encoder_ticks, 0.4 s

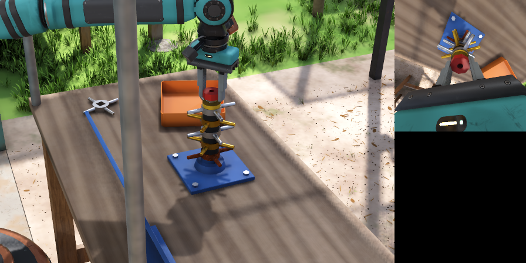R joints 25 9 78 0 93 -66, 683 -285 218, 0 0 -100, -66 75 0, 38. Camera 102 -1528 951, 34 78 -52, 92 -40 1
2328,2148,2937,2049,3106,1300,38

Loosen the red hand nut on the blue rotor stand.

2329,2147,2938,2048,3107,596,26
